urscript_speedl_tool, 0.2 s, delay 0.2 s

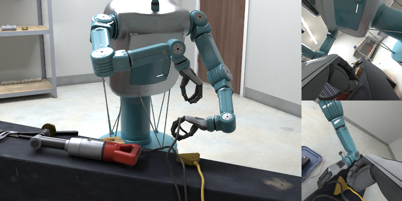R 149 462 1669, -24 97 4, 97 24 4, 1, tips 17 44 119, 20 56 122, 4 63 123. L 113 635 1721, -72 70 -5, 69 69 -24, 20, tips 16 -29 124, 19 -65 125, 3 -64 125. Camera 1101, 0 27 96, 100 0 0

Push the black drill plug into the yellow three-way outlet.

speedl(in_tool([0.019, -0.052, 0.045, -0.15, 0.38, 0.55]), a=5) # right
rq_move(182) # right
set_thumb([0.000, 0.000, 0.000]) # right
set_index([0.000, 0.000, 0.000]) # right
set_middle([0.000, 0.000, 0.000]) # right
speedl(in_tool([0.000, 0.000, 0.000, 0.00, 0.00, 0.00]), a=5) # left
rq_move(242) # left
set_thumb([0.000, 0.000, 0.000]) # left
set_index([0.000, 0.005, 0.000]) # left
set_middle([0.000, 0.000, 0.000]) # left
